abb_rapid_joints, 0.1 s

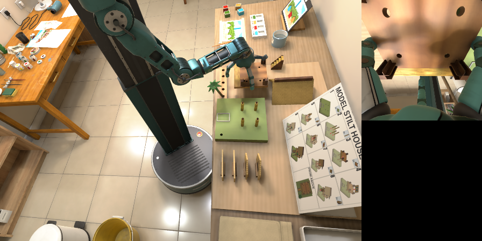R joints -82 18 80 24 -68 146, 89 444 120, -6 -7 -100, 42 -91 4, 148, tips 0 -97 145, 89 51 141, -57 33 156. Torso joints 834. Base. Camera 715 -32 975, -55 8 -83, 45 87 -20
MoveAbsJ [-82.4,17.5,79.7,24.4,-67.8,146.3], vmax, fine, tool0;
g_MoveTo 147.8;
Set_thumb [0.0,-97.1,144.9];
Set_index [88.7,51.2,140.7];
Set_middle [-57.3,33.1,155.9];
Set_torso [834.5];
Set_base [0.0,0.0,0.0];

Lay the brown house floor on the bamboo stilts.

MoveAbsJ [-76.3,17.6,85.6,25.7,-76.1,144.2], vmax, fine, tool0;
g_MoveTo 145.6;
Set_thumb [0.0,-83.1,150.9];
Set_index [68.7,40.2,150.7];
Set_middle [-57.6,33.0,155.7];
Set_base [0.1,0.0,0.0];
